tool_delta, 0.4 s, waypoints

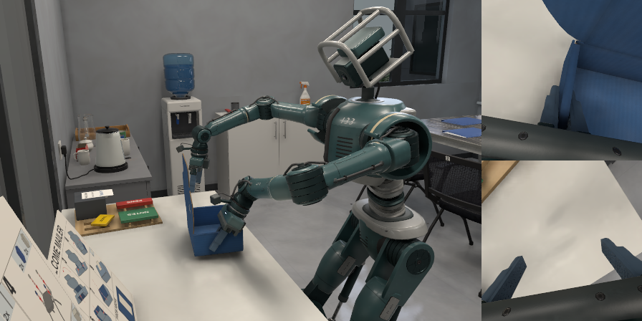R -194 547 1665, -16 99 1, 12 1 99, 110. L -95 590 1202, -56 82 -12, -21 0 98, 9. Base. Camera 635, 0 26 97, 100 2 0

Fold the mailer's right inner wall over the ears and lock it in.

R500500500500500500500 L500501500500500499497 B501495507
